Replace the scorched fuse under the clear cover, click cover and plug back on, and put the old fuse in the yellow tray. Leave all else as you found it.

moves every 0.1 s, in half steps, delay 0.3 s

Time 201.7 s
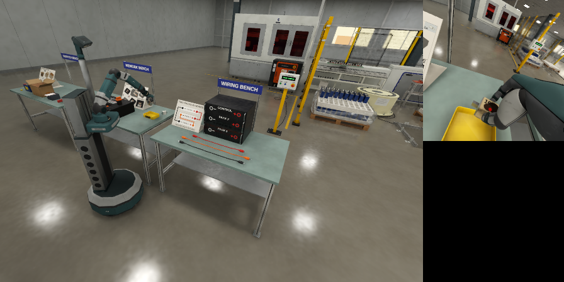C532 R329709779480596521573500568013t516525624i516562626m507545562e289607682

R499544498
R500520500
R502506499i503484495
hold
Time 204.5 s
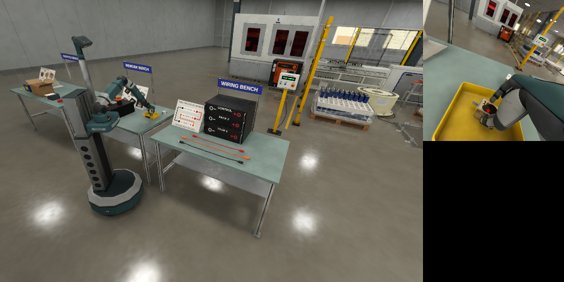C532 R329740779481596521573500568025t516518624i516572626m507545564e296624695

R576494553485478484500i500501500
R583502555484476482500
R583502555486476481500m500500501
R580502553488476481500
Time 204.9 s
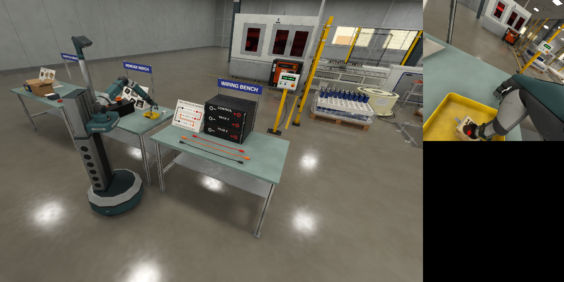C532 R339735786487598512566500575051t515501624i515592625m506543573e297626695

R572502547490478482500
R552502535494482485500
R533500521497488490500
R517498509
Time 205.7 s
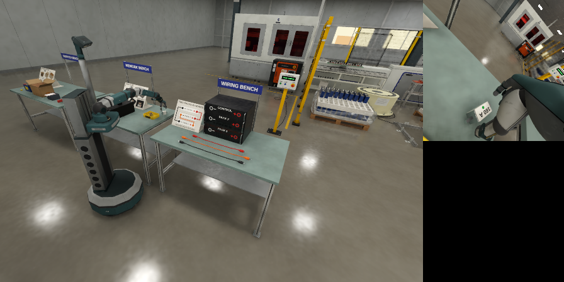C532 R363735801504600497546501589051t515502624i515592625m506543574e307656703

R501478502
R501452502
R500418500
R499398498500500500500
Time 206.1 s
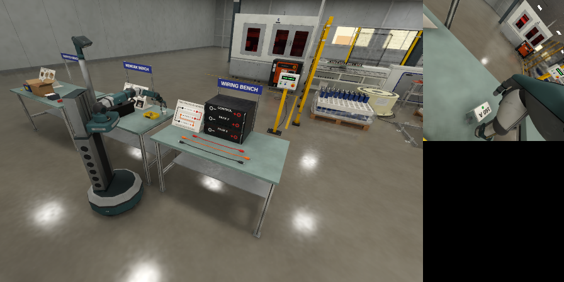C532 R363735801504600497546501589051t515502624i515592625m506543574e307656703

R499392498
R499400498
R500426500
R500452500
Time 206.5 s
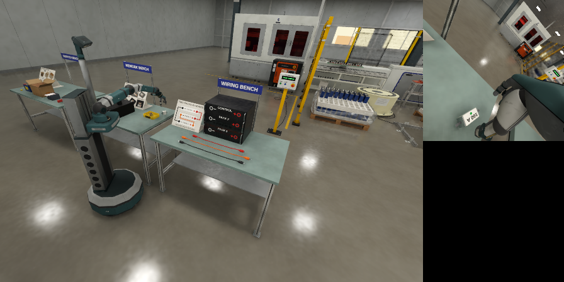C532 R363717802504600498546500589051t515502624i515592625m506543574e306648702

R500478500
hold
hold
hold
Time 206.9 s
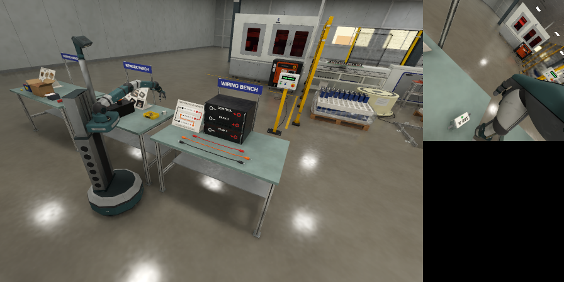C532 R363704802504600498546500589051t515502624i515592625m506543574e305642700

B501500501
B504500502
B506500503
hold
hold
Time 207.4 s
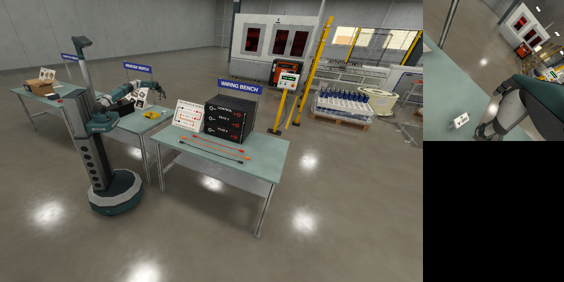C532 R363703802504600498546500589051t515502624i515592625m506543574e305642700

hold
hold
hold
R501520498
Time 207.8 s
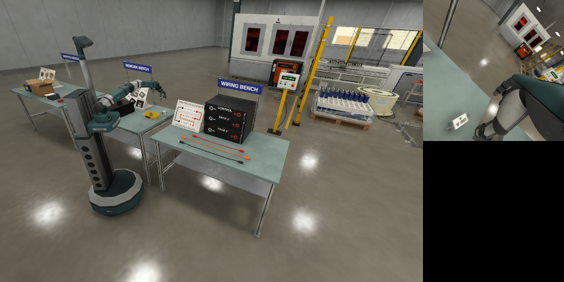C532 R364704802504600498545500589051t515502624i515592625m506543574e307642700

R502546493
R505580494
R503602497
R500608500
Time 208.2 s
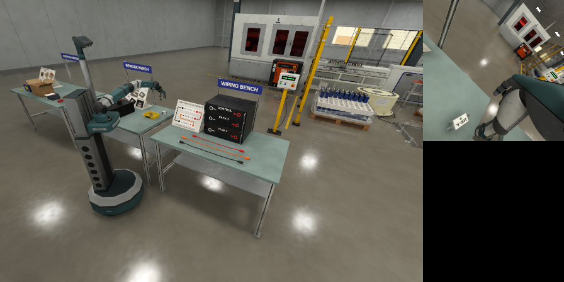C532 R363705802504600498545500589051t515502624i515592625m506543574e307642700

R499600498
R499574498
R500548500
R500522500
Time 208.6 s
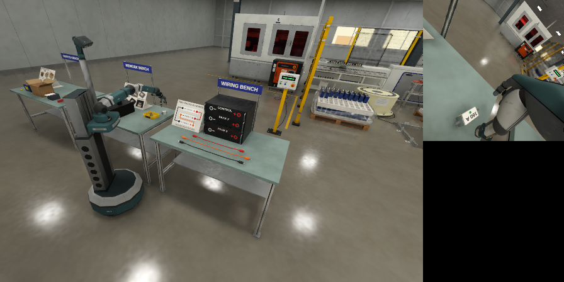C532 R364724802504600497546501589051t515502624i515592625m506543574e308649702

hold
hold
hold
hold
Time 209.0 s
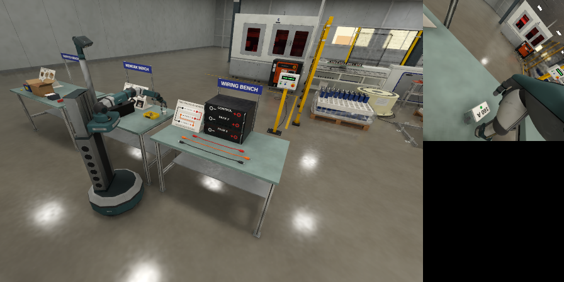C532 R364736802504600497546500589051t515502624i515592625m506543574e309655703

R496510493
R494524487
R495542489
R499554496
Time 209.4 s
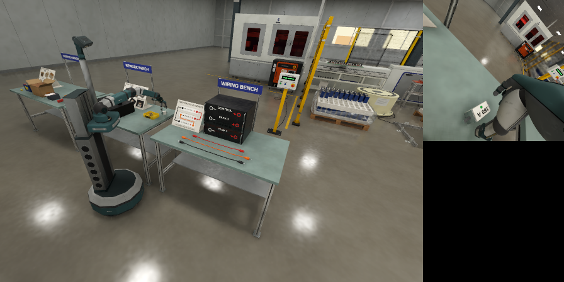C532 R364736801505600498546500589051t515502624i515592625m506543574e309655703

R501548498500500500500
R504528493
R515510475502504499500
R524502460500506500500
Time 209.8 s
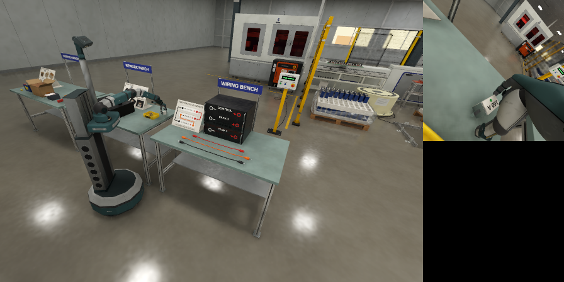C532 R363745800504600497546500589051t515502624i515592625m506543574e309657704

R523498451500506500500
R516498449500506500500
R505500446500506500500
R497500449
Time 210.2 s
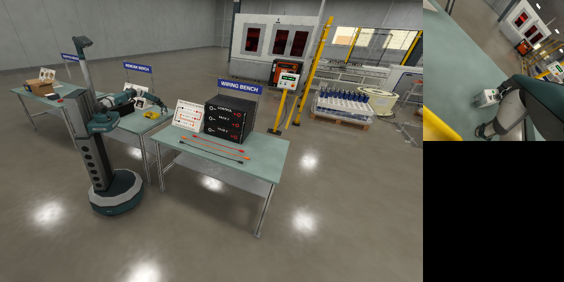C532 R366747794505600497548500588051t515502624i515592625m506543574e310656702

R496500464
R497498484
R506494505
R511488522
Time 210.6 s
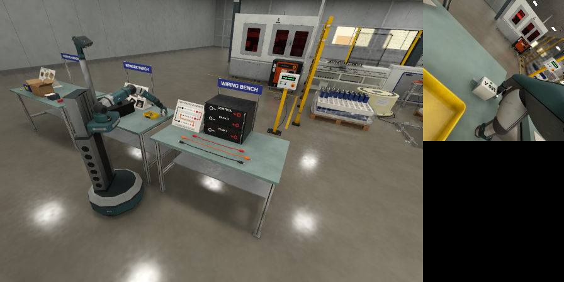C532 R367747784505600498551499586051t515502624i515592625m506543574e312646699

R501488533
R487490541500496500500
R479490542500494500500
R480490539500494500500
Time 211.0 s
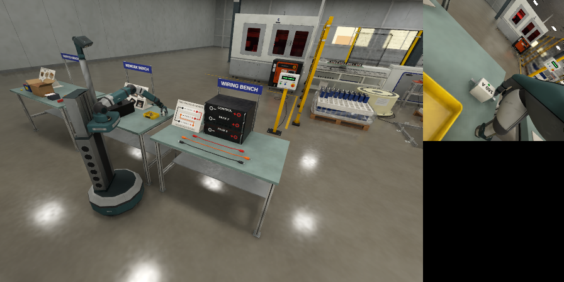C532 R368746786505600497551500586051t515502624i515592625m506543574e312645698

R486492525
hold
hold
hold
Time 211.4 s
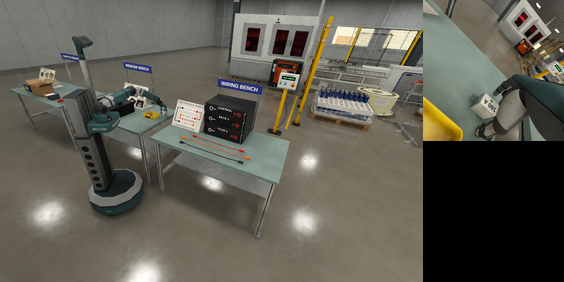C532 R364744794504600497548500588051t515502624i515592625m506543574e310650701

hold
R499502502499494496500t500513500i500487500
R499504504498492494500
R499504502499494496500t500512500i500488500
R498504501t500511500i500488500
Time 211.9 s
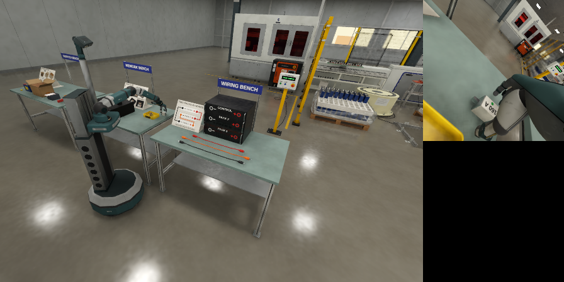C532 R364744794505600498547500588051t515502624i515591625m506543574e310651702

Rt500509500i500488500
Rt500509500i500488500
Rt500509500i500490500
Rt500510500i500495500
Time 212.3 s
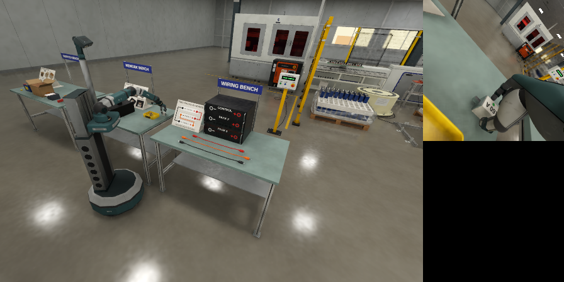C532 R364745795507600497544500590026t515518624i515574625m506543574e309652702

Rt500499500i500499500
R500498500t501503499i501493498m500500499
R496486499t501508497i502487496m500500497
R485470498500498500500t501513496i502486495
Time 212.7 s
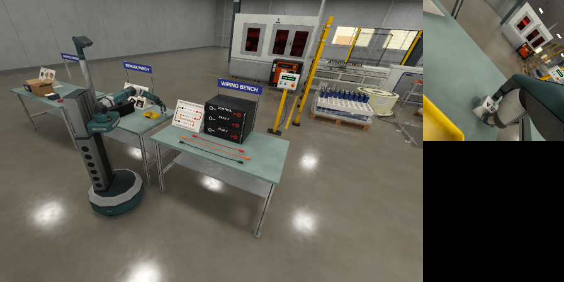C532 R364744795507600497544500590014t515526625i515565626m506543574e309652702

R460450497500494500500i502488496m500500497
R432440497498490501500t501515496i502487496m500500497
R415430496500488500500m500500497
R409426496500488500500m500500497
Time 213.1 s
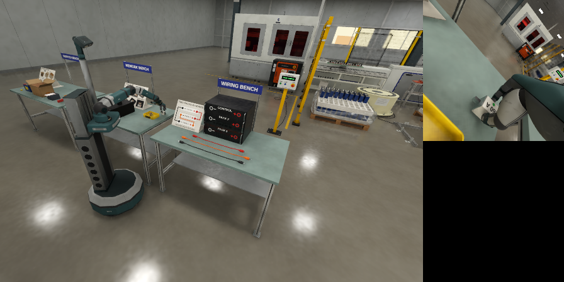C532 R362741794507600497543500590013t515525624i516562625m506543571e309649702

R407424494498488501500
R405426495498488501500m500500497
R405426495498488501500
R405426497498486501500m500500497
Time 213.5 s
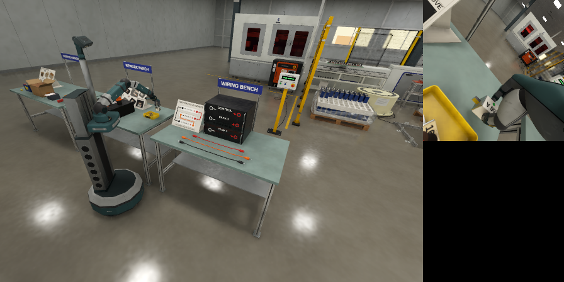C532 R345727794508600498535499594013t515525624i516563625m506543568e301632699

R403426497498486501500
R403426497498486501500
R403424495498486501500m500501499
R403424495500486500500
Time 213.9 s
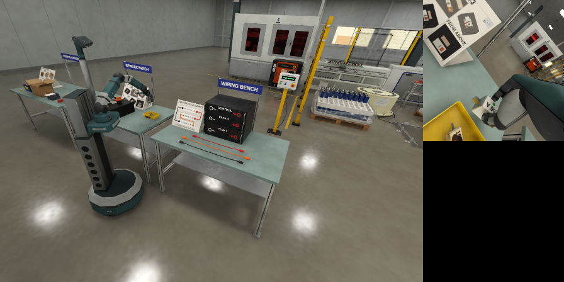C532 R325712792508600498526500597013t515525624i516563625m506543564e290617693

R403424495500486500500
R405426497498484501500
R407430496498484501500
R414434498500486500500
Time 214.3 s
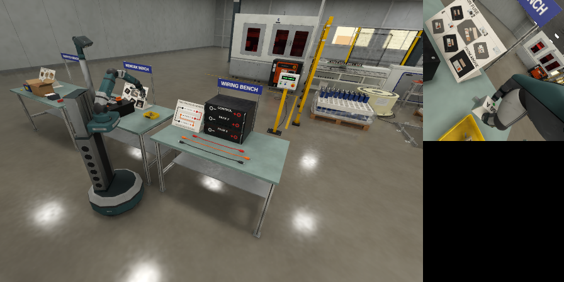C532 R306696791508600499516499599013t515525624i516563625m506544563e281607686

R435450498501490502500
R458468498499494502500
R479486500
R492494500500498500500
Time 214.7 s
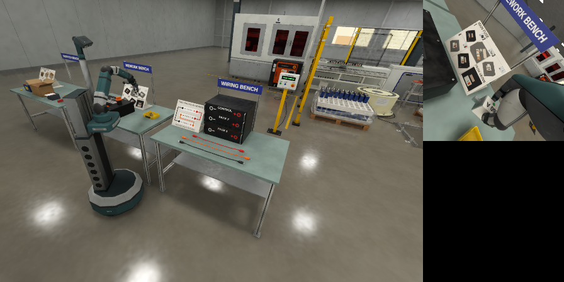C532 R288682791508600500505499600013t515525624i516563625m506544563e274601680

hold
hold
hold
hold
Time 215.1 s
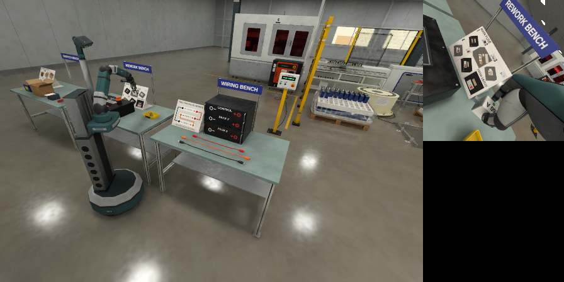C532 R285680790508600500503500600013t515525624i516563625m506544563e272600678

B499500500
B494500498
B487500496
Rt502514497m500501500 B480500493
B474500490
B467500487
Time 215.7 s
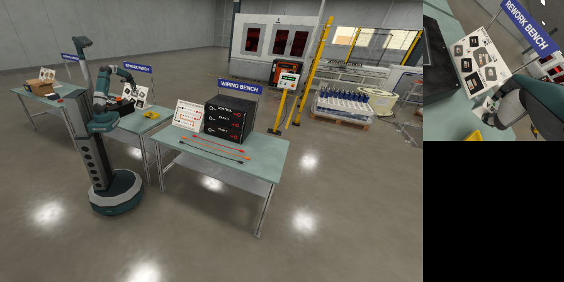C532 R284680790508600500503500600013t515525624i516563625m506544563e271600678

B461501485
B455501483
B449501482
B444501481
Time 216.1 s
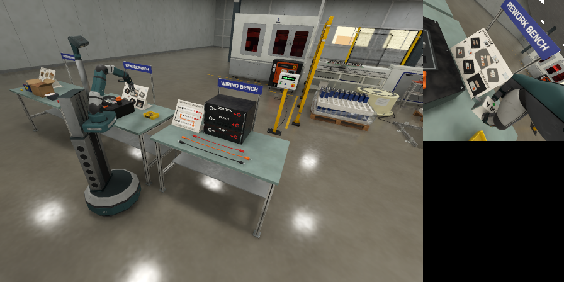C532 R278680789508600500506500600014t515525624i516563625m506545563e262600677

B440501479
B436501477
B432502476
B430502474
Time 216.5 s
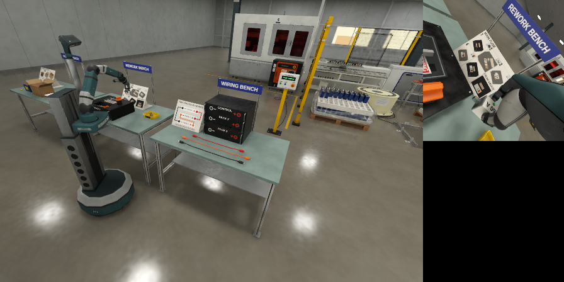C532 R265680786508600499511500599014t515525624i516563625m506545563e244600675

B428502475
B425502475
R500498500 B424502474
B424502473
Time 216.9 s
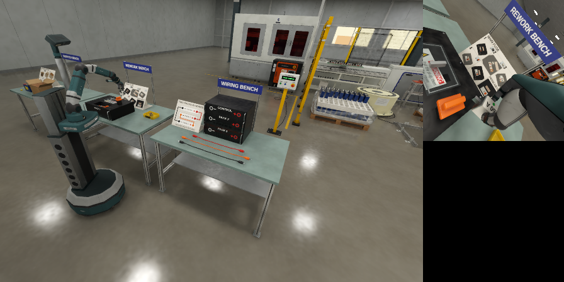C532 R249680783508600499518500598014t515525624i516563625m506545563e219600674

B425502473
B425502474
B426502474
B428502475
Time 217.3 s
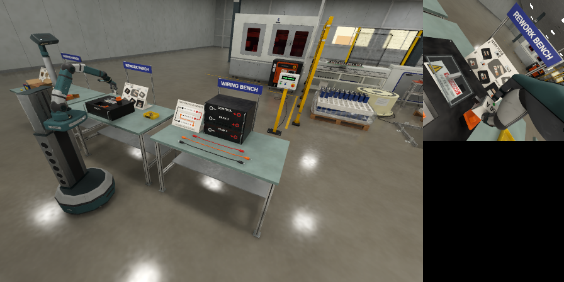C532 R229679781508600498526500597014t516525624i516563625m506545563e191600675

B432502476
B435501478
B439501479
B443501479
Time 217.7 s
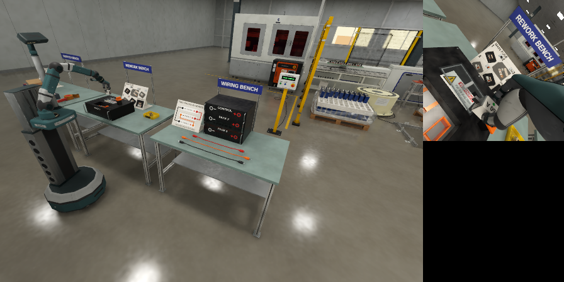C532 R210679781508600497533500594014t516525624i516563625m506545563e164600678

B448501481
R502500499 B453501484
B459501486
B466501488
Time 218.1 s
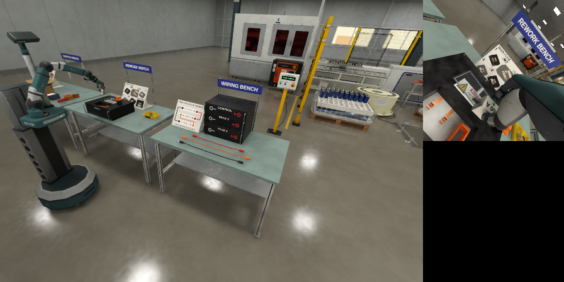C532 R193679782508600497539500592014t516525624i516563625m506545563e141600682

B472501490
B478500493
B485500496
B492500497
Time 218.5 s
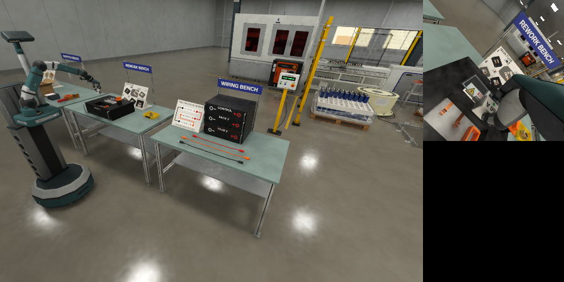C532 R183680783507600497543500590014t516525624i516563625m506545563e126600686

hold
hold
hold
hold
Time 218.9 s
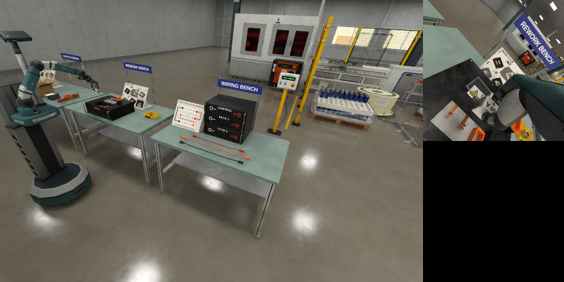C532 R178680785507600496544500590014t516525624i516563625m506545563e120600688

R498516501 B500500500
R498538501501502502500
R498568501
R498588501
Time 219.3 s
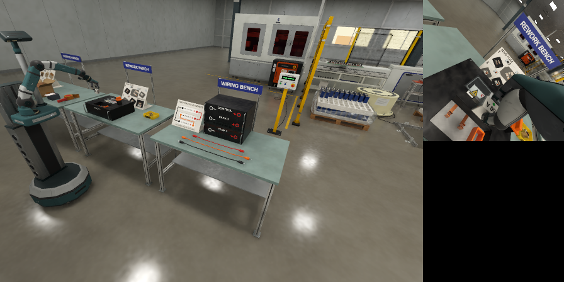C532 R178680784507600496544500590014t516525624i516563625m506545563e120600687

R499594498
R499590498
R499584498502502499500
R500576500
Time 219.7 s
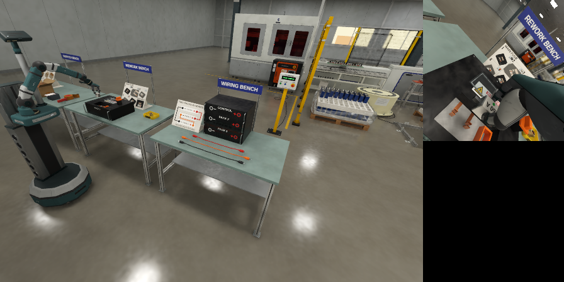C532 R178692784506600496545500589014t516525624i516563625m506545563e122603691

R500558500
R499538498500500500500
R498516499
hold
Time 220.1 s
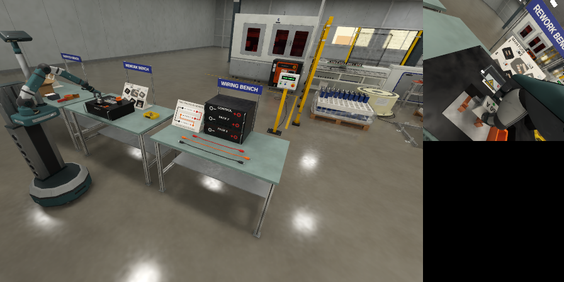C532 R178710784506600497546500589014t516525624i516563625m506545563e126608697

hold
hold
hold
hold
